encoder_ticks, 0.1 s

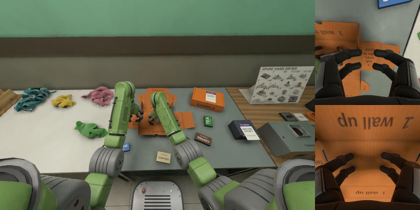R joints -23 6 53 46 132 131 65, 525 -5 11, 1 0 -100, -1 100 0, 61, tips 18 -38 140, 18 39 140, -18 39 140, -18 -39 140. L joints -6 -15 85 46 112 158 28, 490 154 105, -2 -1 -100, -1 100 -1, 24, tips 18 20 130, 18 -20 131, -18 -22 132, -18 20 131. Torso joints 680. Base. Head 0 50. Camera 105 1 703, 65 0 -76, 0 -100 0
1782,2114,2646,2571,3553,3537,2790,61,18,-38,140,18,39,140,-18,39,140,-18,-39,140,1981,1877,3010,2569,3325,3840,2372,24,18,20,130,18,-20,131,-18,-22,132,-18,20,131,680,0,0,2048,2048,2614

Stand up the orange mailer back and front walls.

1783,2111,2630,2582,3558,3532,2791,65,18,-41,142,18,40,141,-18,39,140,-18,-38,140,1980,2038,2919,2487,3403,3746,2452,24,18,20,130,18,-20,131,-18,-20,131,-18,20,131,677,0,0,2048,2049,2613
